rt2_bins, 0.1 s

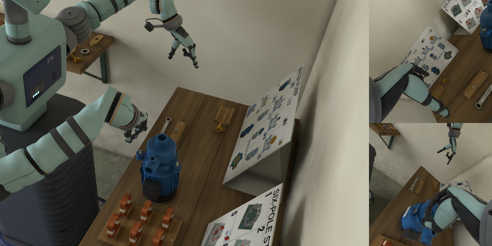R 483 -132 240, 0 0 -100, 21 98 0, 4, tips 15 26 90, 15 48 91, 6 37 54. L 485 235 267, 0 1 -100, -99 13 0, 60, tips 13 10 103, 12 -89 104, 5 -37 62. Base. Camera 791 -776 938, -20 72 -67, 94 33 8

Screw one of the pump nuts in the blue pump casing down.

0 128 132 125 128 127 142 255 128 128 128 128 128 128 128 128 128 128 128 128 128 128 128 66 128 128 128 128 128 128 128 128 128 128 128 128
